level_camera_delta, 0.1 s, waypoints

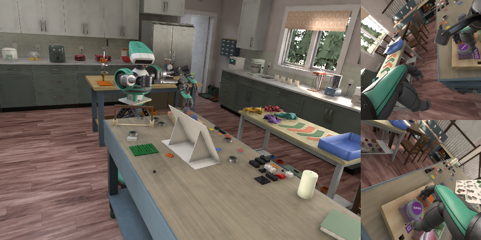R 114 664 2189, -1 100 -2, 75 -1 -66, 66, tips 15 6 124, 24 87 125, 6 87 126, -10 40 64, -22 39 59. L 151 577 2423, -1 100 0, -83 -1 55, 65, tips 15 -7 124, 24 -86 126, 6 -87 125, -10 -41 66, -21 -39 60. Base. Camera 770, 3 34 94, 100 -8 0

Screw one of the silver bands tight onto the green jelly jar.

R490480480500500500510t500495500i500505500m499505500r500500502l501501499 L500500499501501500501t500500499i500500500m500500500l500500499 B500500500
